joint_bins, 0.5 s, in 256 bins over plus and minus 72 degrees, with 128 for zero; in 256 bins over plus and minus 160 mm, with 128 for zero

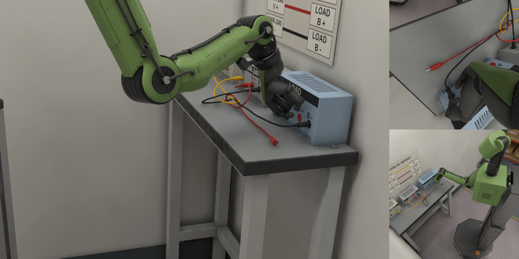R joints 15 13 95 -82 -90, 550 -324 71, 34 -76 -56, 33 65 -68, 13, tips 17 28 107, 17 67 108, 6 44 74, -10 40 66. Torso joints 759. Base. Camera -393 -1028 460, 62 70 -36, 76 -65 4

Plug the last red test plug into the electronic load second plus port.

120 131 141 127 187 32 128 128 128 128 128 128 128 128 128 128 128 128 128 128 128 128
